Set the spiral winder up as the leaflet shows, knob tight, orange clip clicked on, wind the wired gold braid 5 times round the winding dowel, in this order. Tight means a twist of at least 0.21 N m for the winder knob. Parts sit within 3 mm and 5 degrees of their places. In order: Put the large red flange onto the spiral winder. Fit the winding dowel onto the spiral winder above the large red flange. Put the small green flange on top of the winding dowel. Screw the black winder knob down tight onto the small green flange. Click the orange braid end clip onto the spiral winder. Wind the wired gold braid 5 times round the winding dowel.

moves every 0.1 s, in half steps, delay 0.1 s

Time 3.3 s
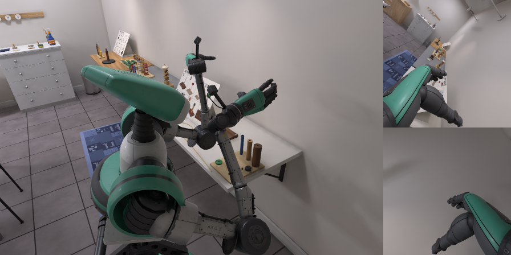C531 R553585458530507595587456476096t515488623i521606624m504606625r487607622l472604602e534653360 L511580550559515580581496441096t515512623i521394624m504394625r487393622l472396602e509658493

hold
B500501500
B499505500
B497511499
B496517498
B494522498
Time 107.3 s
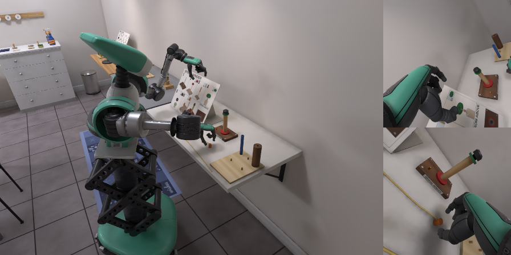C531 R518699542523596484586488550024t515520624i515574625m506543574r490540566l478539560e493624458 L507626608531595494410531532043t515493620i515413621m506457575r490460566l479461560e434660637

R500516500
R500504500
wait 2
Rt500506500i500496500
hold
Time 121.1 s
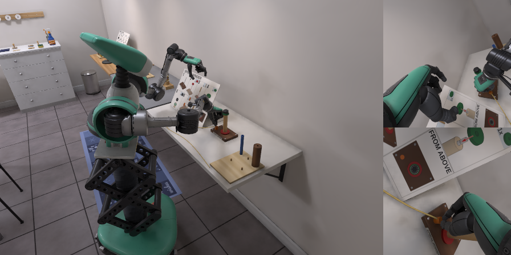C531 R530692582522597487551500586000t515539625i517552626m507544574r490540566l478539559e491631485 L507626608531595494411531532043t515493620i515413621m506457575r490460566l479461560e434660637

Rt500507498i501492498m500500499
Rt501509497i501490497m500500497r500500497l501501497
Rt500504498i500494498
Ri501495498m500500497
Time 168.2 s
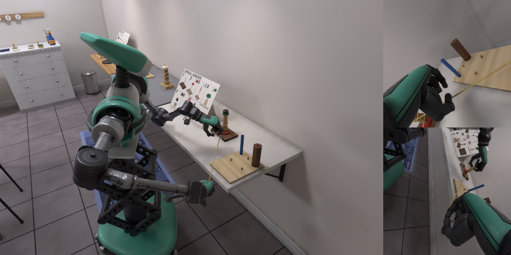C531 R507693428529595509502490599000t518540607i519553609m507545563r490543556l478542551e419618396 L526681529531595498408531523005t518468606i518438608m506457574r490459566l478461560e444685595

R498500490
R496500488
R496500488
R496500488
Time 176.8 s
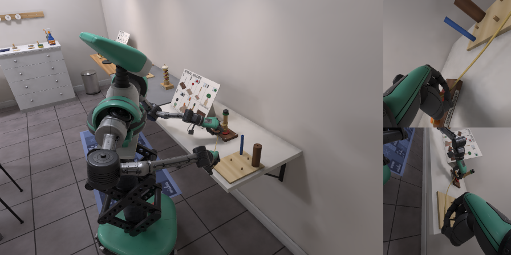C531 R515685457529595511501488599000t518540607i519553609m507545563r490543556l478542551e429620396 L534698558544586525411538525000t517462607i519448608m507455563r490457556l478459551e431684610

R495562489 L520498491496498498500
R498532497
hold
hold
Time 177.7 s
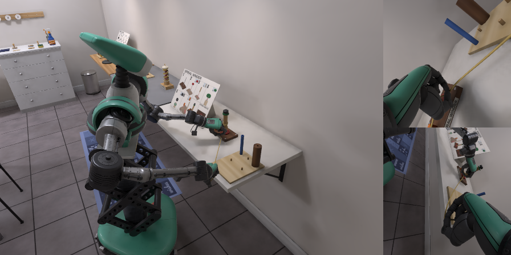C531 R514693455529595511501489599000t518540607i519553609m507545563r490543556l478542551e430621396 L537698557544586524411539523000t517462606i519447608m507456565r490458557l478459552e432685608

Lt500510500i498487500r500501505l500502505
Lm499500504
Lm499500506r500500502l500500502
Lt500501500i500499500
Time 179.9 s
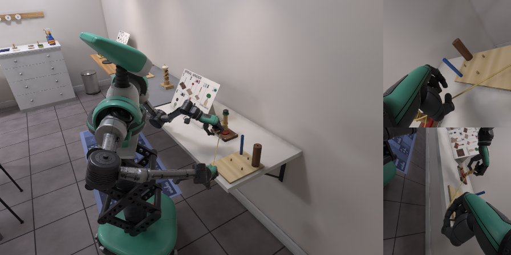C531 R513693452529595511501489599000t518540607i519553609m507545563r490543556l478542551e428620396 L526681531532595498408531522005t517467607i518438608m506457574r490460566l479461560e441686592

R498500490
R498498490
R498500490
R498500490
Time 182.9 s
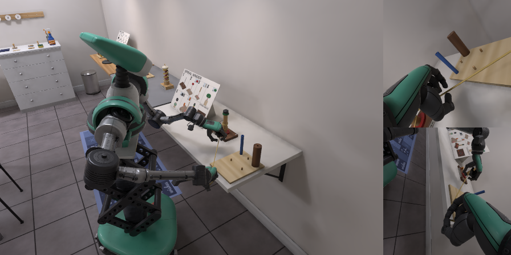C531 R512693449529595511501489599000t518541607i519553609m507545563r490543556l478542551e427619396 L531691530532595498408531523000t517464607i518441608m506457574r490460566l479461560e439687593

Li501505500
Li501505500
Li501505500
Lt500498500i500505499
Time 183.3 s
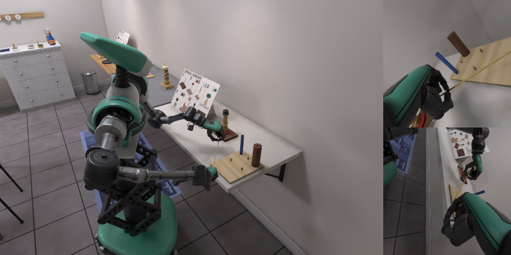C531 R512693449529595511501489599000t518541607i519553609m507545563r490543556l478542551e427619396 L531691530532595498408531523000t517463607i519447609m506457574r490460566l479461560e439687593

Lt500496500i500505499
Lt500495499i501505498
L500500500t500495499
Lt501497498i501503498
Lt501494496i501506496m500500498r500499498l500499498
Lt501491494i501509493m500500497r500500497l501500497
Lm500500497l501499497
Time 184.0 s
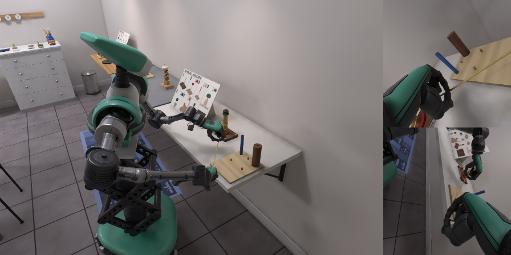C531 R512693449529595511501489599000t518541607i519553609m507545563r490543556l478542551e427619396 L531691530532595498408531523000t518461607i520448609m506457572r490459564l479461558e439687593

L498498497m500500497r500500497l501499497
L497496492i499509494m500500497r500500497
L496496491m500500497l500500498
Lm500500497r500500497l500500498
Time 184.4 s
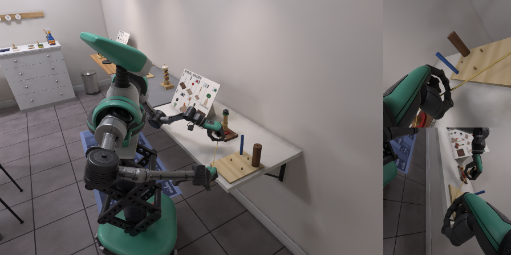C531 R512693449529595510501489599000t518541607i519553609m507545563r490543556l478542551e427619396 L530690530532595498408531523000t517461607i520448608m506457568r490460561l479460555e439687593

Lm500500497l500500498
Lm500500497r500500497l500499498
Lm500500497r500499497l500499498
R500492500 L510496493499500503500m500499498e517492500
R500480507498502501500 L533490492502500506500m500499498l500499498e547478504
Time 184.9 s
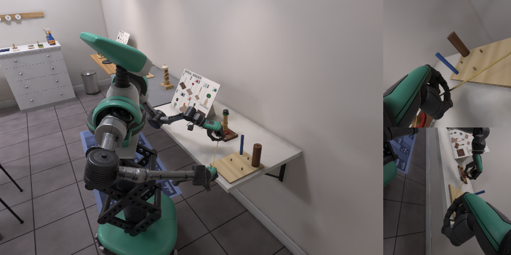C531 R512693449529595510501489599000t518541607i519553609m507545563r490543556l478542551e427619396 L530690530532595498408531523000t517461607i519448608m506457564r491459557l479459552e440687593

R503464518 L560484495504500509500m500499499r499499499e572462502
R505450535500502500500 L583480504505500511500m500499499e589446502
R512440552502502499500 L593476516508500512500r499498499e593430508
R515438570503502501500 L595474529508500512500e587422513
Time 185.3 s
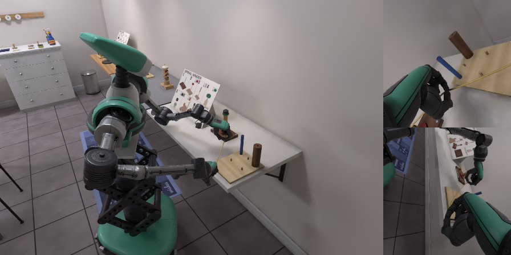C531 R513685454529595510503489599000t518540607i519553609m507545563r490543556l478542551e428619396 L544688530525597501406524524000t517461607i519448608m506455563r490458556l478458551e457676593

R521436583504502499500 L592472541508500512500e576418515
R525436592504502499500 L587474552508502512500e562426508
R529436599504504495500 L580474564508502512500e547438501
R533436604504504492500 L570476573507500510500
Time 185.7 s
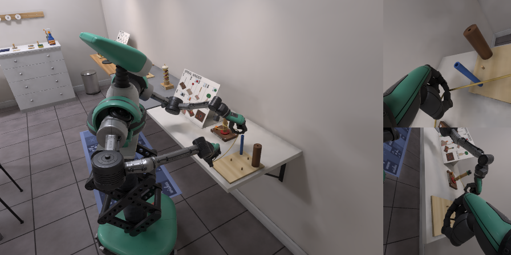C531 R518672472530595511504487599000t518540607i519553609m507545563r490543556l478542551e438623398 L562683539516598508404514526000t517461607i519448608m506455563r490457556l478458551e470661594

R534434608505504489500 L557478582507500510500
R532434609505504489500 L545478590507502507500
R529434609504504488500 L530482596507502507500
R526432608504504488500e583504550 L515484602506502505500
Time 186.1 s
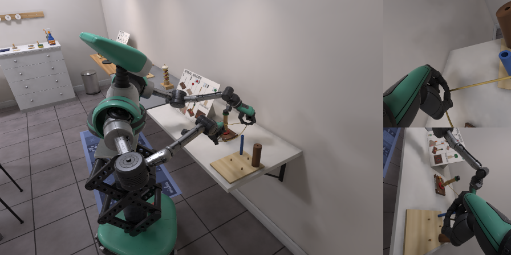C531 R526658494536592513505484599000t518540607i519553609m507545563r490543556l478542551e455629405 L574678556509599513404505527000t517461607i519448608m506455563r490457556l478458551e475652597

R523430603503504486500 L499486600507502503500
R521428597501504487500 L485488601507502500500
R517430588502504489500 L467492596507504500500
R515432577502504489500 L452490592504504499500
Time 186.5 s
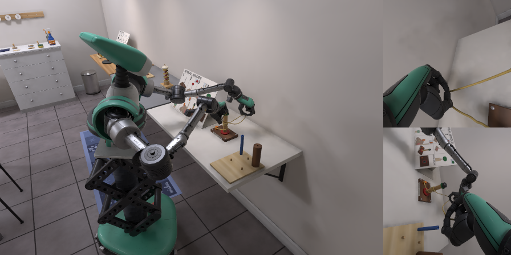C531 R531643515544589512507483598000t518540607i519553609m507545563r490543556l478542551e472627418 L573676577508598518404502529000t517461607i519448608m506455563r490457556l478458551e470652608

R511436565499502488500 L436492580505504497500
R508440553499502488500 L425492567507504495500
R505452538500502490500e524472532 L412496551505504494500
R502466523501502494500 L404500537504504492500
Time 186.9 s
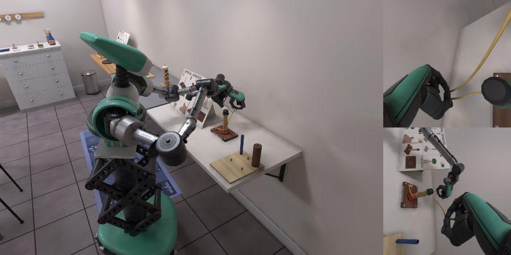C531 R534630528551585511507483598000t518540607i519553609m507545563r490543556l478542551e480622427 L560674594511597521405504532000t517461607i519448608m506455563r490457556l478458551e456657624

R496482505 L400506518505502489500
R493500486 L403512497505502489500
R488524465501498502500 L408524476504502488500
R483546444500498507500 L414532460503500486500
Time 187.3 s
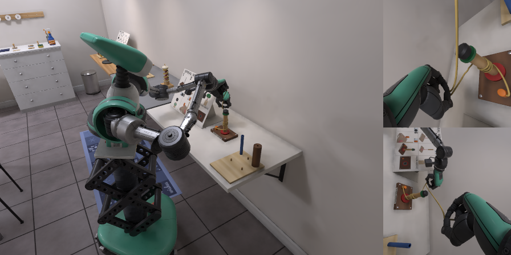C531 R533628528552585511508483598000t518540607i519553609m507545563r490543556l478542551e479622425 L540676597520595524407511534000t517461607i519448608m506455563r490457556l478458551e437660636

R480564426501496512500 L424540443501498484500
R479578413501494512500 L438544431501498484500
R478586401500494514500 L455544424501496484500
R477590397499496516500 L473542422500494486500
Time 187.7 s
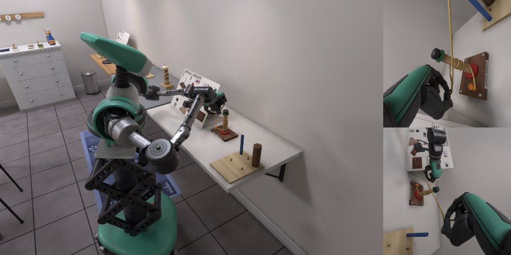C531 R529643513546588513506482598000t518540607i519553609m507545563r490543556l478542551e465628411 L526684585531592525408522533000t517461607i519448608m506455563r490457556l478458551e426666635

R479592400497496517500 L491540424498492487500
R482594403497494517500 L506536428498492487500
R482600408497494517500 L522530434499492488500
R482608415497494514500 L533522438499492488500
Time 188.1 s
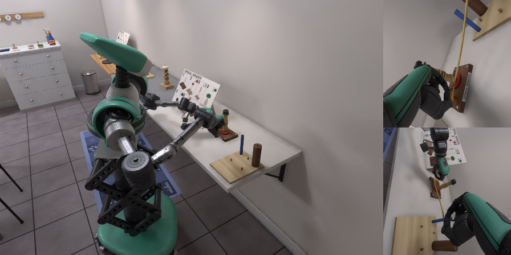C531 R524662492535593514504484599000t518540607i519553609m507545563r490543556l478542551e448628402 L525692570539589526409531528000t517461607i519448608m506455563r490457556l478458551e428677623

R484610431497494509500 L540514448498492490500
R486606449496496505500 L542508459498492490500
R487592467 L539502473499494491500
R492572481497498499500 L532500483498496494500
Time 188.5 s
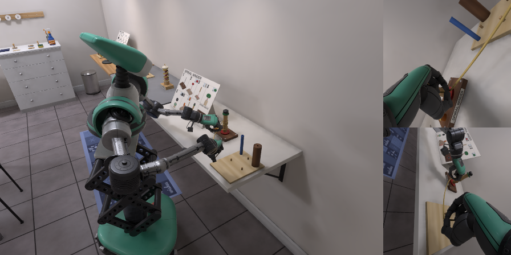C531 R520685479529595513502486599000t518540607i519553609m507545563r490543556l478542551e442629399 L533694559543586528410538522000t517461607i519448608m506455563r490457556l478458551e434682612

R494546492 L520500491499498496500
R499520498 L509500496
hold
hold
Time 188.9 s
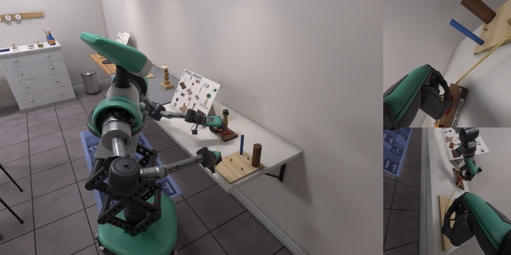C531 R519693477529595513501486599000t518540607i519553609m507545563r490543556l478542551e442631400 L537694557545585528411540521000t517461607i519448608m506455563r490457556l478458551e436683610

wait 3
Lt501496497i501504497m500500502r500501502l500501501
Lt500504499i499494499m500501505r500502506l501502505
Lt500509500i498487500m500503508l501502508
Lt500510500i498486500m500501509r500501508
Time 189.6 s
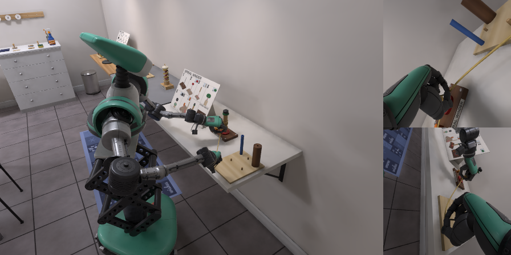C531 R519693477529595513501486599000t518540607i519553609m507545563r490543556l478542551e442631400 L537694557545585528411540521000t517463606i519446607m506456566r490459559l478460553e436683610

Li499491500
Lr500501503l500500502
Lm500500502r500500501
L498498497i500501500r500500501
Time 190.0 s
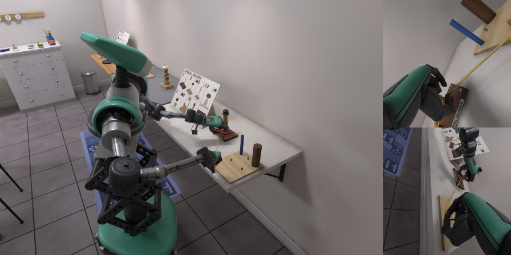C531 R519693477529595513501486599000t518540607i519553609m507545563r490543556l478542551e442631400 L537694557545585528411540521011t517471606i518434607m506457574r490460566l479461559e436683610

L491488487
L483476475t500498500i500502500
L479466463497500502500t500499500i500501500
L478466454491504504500t501496499i501503499m500500498r500500498l500500499
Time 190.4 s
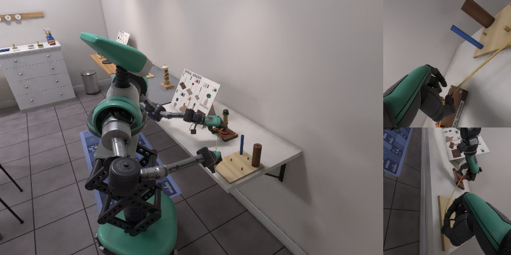C531 R519693477529595513501486599000t518540607i519553609m507545563r490543556l478542551e442631400 L534690553544585527411540520009t517470606i518436608m506457574r490460566l479461560e437684607

R498500494 L478466440482508510500t500498500i500501500m500499500r501500500l500501500
R498500490 L480468429476510514500t500498499i500503499m500500499r500500499
R496500488 L481468423474512515500t500500501i500501501m500500501r500500501
R496500488 L482470428474512515500t501500500i500501500l501500500
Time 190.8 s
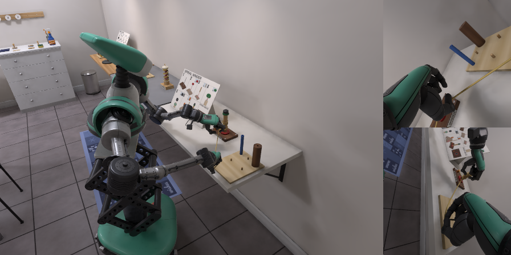C531 R519693475529595513501486599000t518540607i519553609m507545563r490543556l478542551e441630399 L529684538538592511409535521006t517468606i518438607m507457573r490460565l478461560e441685599

R496498488 L485474443477510513500t501497499i501504499m500500498r500500498l501499498
R498498490 L489482459484508509500t500499500i500501500m500499500r500500501l500499500
R498498494 L494490477491504504500m500500501r500500501
R499500496 Lt499501501r500500501l500500501
